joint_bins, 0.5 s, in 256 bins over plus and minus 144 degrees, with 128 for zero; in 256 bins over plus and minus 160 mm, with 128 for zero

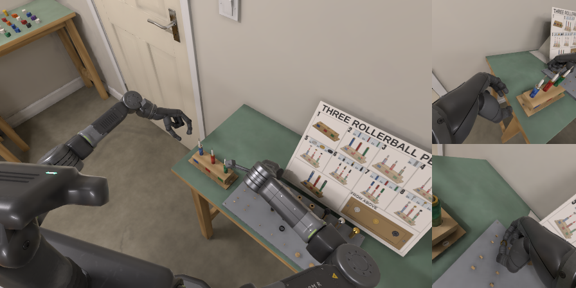R joints 61 49 -71 106 32 -74 71, 529 -237 -4, 0 0 -100, 98 -21 0, 5, tips 18 32 106, 18 60 108, 7 44 71, -10 40 63, -21 39 57. L joints 67 24 -54 51 104 -64 -11, 614 89 59, -37 -56 -74, -84 54 1, 30, tips 15 -25 124, 23 -69 125, 6 -69 125, -10 -40 66, -21 -39 60. Torso joints 244. Base. Camera 17 -259 868, 57 21 -79, 29 -96 -5

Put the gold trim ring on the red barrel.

129 128 129 129 129 127 128 0 128 128 128 128 127 128 128 128 124 128 129 125 128 129 126 128 128 128 128 128 128 128 80 128 128 128 128 128 128 128 128 128 128 128 128 128 128 128 128 128 128 128
